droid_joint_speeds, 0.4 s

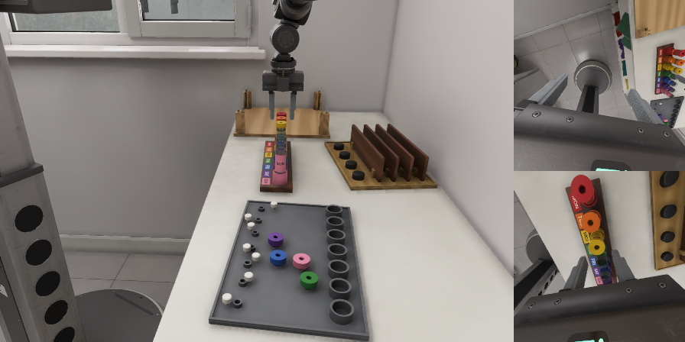R joints 65 53 -89 92 -72 -15 97, 473 -411 148, 0 0 -100, 48 -88 0, 45. L joints 133 -8 -134 106 -32 29 -157, 458 11 417, 0 0 -100, 0 -100 0, 110. Torso joints 908. Camera -478 -911 473, 77 47 -42, 52 -85 0

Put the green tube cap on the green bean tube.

[-0.21, 0.53, 0.01, 0.47, 0.19, -0.08, -0.24, 0.59, -0.01, 0.01, -0.01, -0.01, 0.00, 0.00, -0.01, 0.00, 0.000]
